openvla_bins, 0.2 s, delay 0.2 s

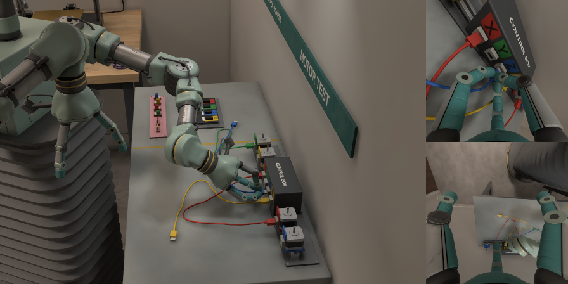R -274 18 1106, 1 84 55, 36 -52 78, 142, tips 0 -82 147, 71 41 147, -71 41 147. L 117 125 1383, 81 45 38, 58 -71 -40, 4, tips 0 2 144, 14 -5 146, -13 -6 145. Base. Camera 914, -1 -84 -55

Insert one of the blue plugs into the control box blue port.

128 128 128 128 128 128 255 128 128 128 128 128 128 128 128 128 130 129 129 128 128 128 0 128 128 128 128 128 128 128 128 128 128 128 128
